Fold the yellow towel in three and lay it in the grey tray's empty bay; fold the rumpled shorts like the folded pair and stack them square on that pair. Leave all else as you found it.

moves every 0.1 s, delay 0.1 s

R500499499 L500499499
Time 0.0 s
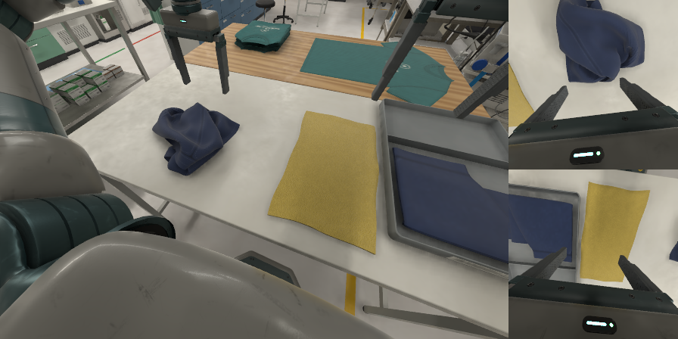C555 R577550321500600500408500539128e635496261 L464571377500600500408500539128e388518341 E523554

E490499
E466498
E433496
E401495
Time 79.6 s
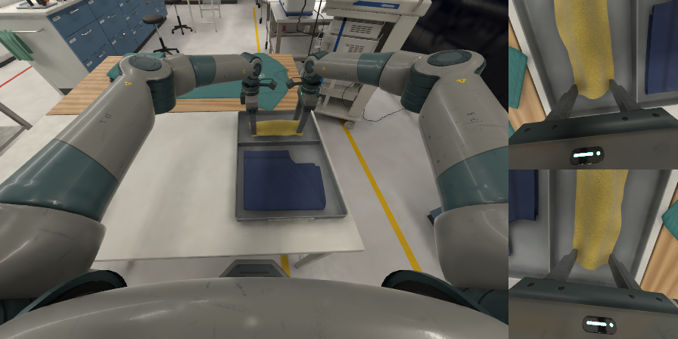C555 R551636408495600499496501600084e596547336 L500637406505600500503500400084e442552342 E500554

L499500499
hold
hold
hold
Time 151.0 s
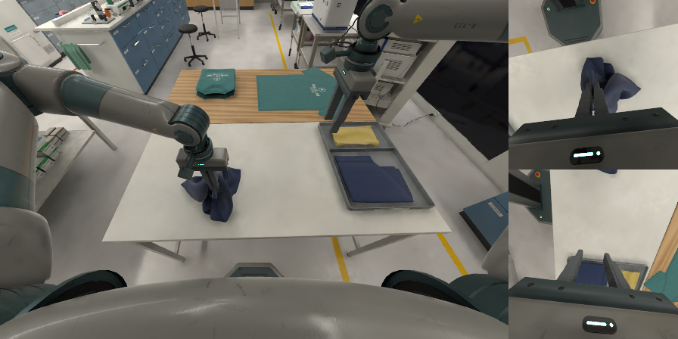C555 R562592358500600500500500600051e631517309 L466629323502600500400502498005e383542325 E500554

L496466513500490496500
L496460516499487495500
L497456518499485495500e484478485
L497456518499485494500e487479485
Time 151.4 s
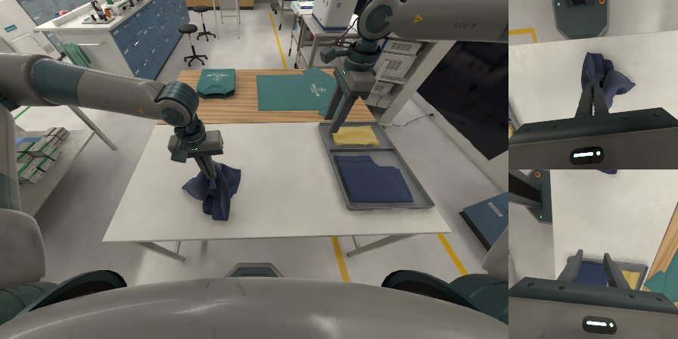C555 R562592358500600500500500600051e631517309 L465617329507600499401507485005e377536320 E500554

L498456518499485494500e488480486
L499457518499485494500e489483487
L501459518498484493500e490486488
L502461518496482492500
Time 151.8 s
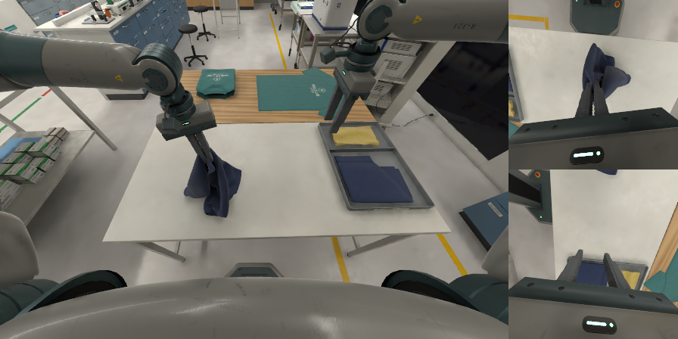C555 R562593358500600500500500600051e631517309 L465603335514599499406513467005e373529315 E500554

L504462518495480491500
L504463518494480490500
L505464518494480490500
L505464518494479490500
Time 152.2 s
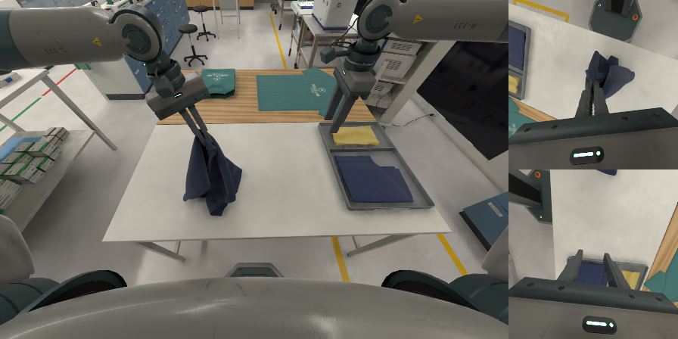C555 R562592358500600500500500600051e631517309 L466591342525597497418520446005e370527312 E500554

L506465517494479490500e495495494
R500499498 L506465517494479490500e496493494
L506465517494479489500e496494494
L506465518493479489500e497494495
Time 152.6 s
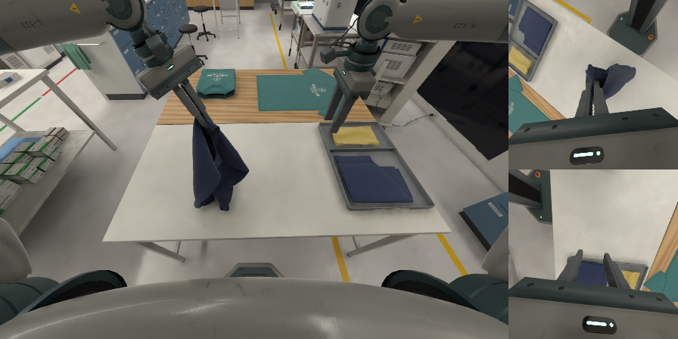C555 R562592357500600500500500600051e631517309 L468579348537593498437523426005e368525309 E500554

L506464517493480489500
L506464516492481490500
L507463514491482490500
L507462513489482489500
